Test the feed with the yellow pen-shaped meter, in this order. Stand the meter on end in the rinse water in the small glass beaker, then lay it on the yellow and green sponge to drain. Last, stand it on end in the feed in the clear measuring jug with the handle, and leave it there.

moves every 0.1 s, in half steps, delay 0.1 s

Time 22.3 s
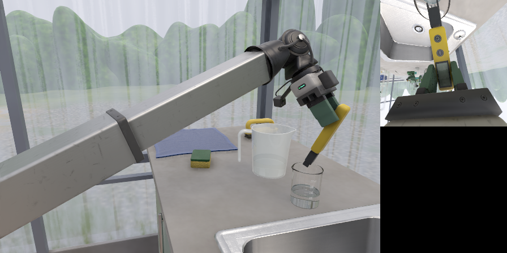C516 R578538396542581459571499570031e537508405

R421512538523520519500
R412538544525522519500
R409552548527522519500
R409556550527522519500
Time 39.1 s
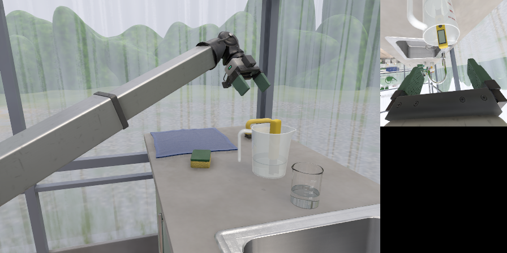C516 R550531462544572446577500563094e511505472

hold
hold
hold
hold
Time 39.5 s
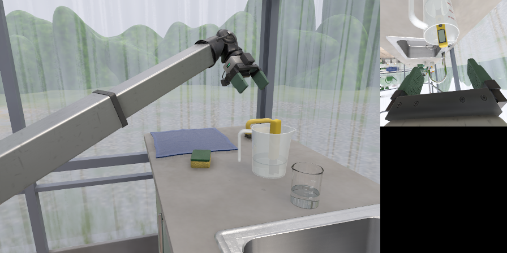C516 R549530463544572446577500563094e511504473

R500498502
hold
hold
hold
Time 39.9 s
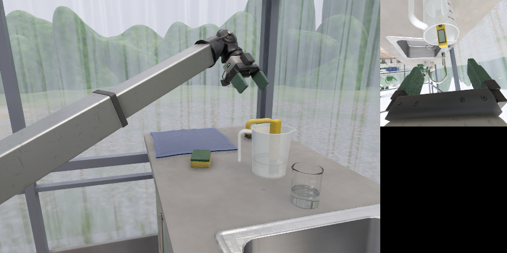C516 R549530463544572446577500563094e511504473

hold
hold
hold
R500498500
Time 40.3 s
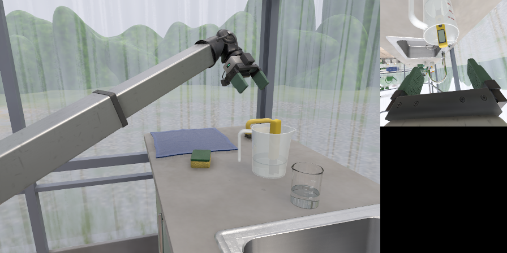C516 R549530463544572446577500563094e511504473

hold
hold
hold
hold
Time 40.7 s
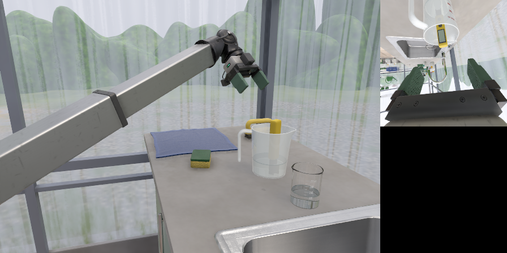C516 R550530463544572446577500563094e511504473

done
